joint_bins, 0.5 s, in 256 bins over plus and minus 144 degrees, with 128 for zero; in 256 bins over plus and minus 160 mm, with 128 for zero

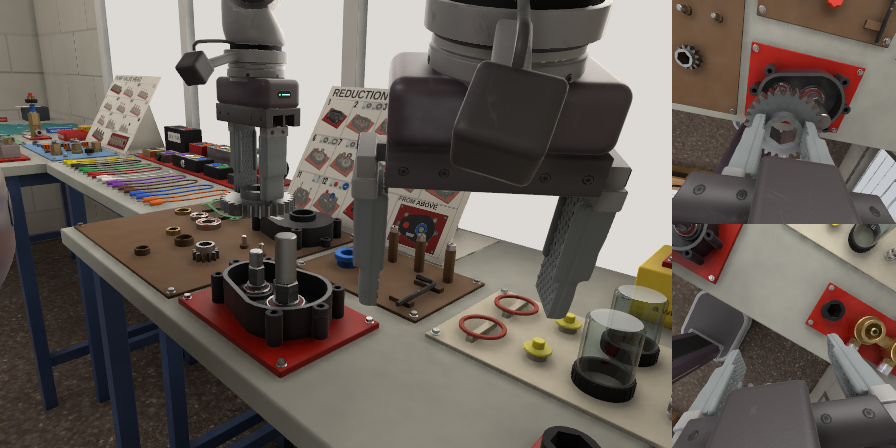R joints 55 13 22 108 27 42 -117, 309 -431 1057, 23 19 -95, 65 -76 0, 94. L joints -41 29 19 85 -1 48 43, 396 -100 1040, 0 1 -100, 4 -100 -1, 42. Torso joints 777. Base. Camera 82 -561 1168, 66 69 -30, 73 -69 3

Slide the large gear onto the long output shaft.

128 128 128 128 128 128 128 255 124 135 126 120 128 131 132 85 128 128 128 128
